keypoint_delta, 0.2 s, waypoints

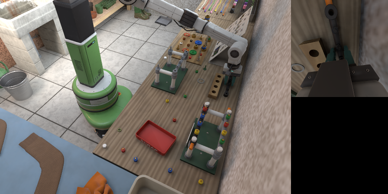R 519 817 871, 12 99 -6, 90 -13 -42, 30. Base. Camera 837, 1 74 68, 100 -1 0

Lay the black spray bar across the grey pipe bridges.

R500502500506499498494501502 B500500500
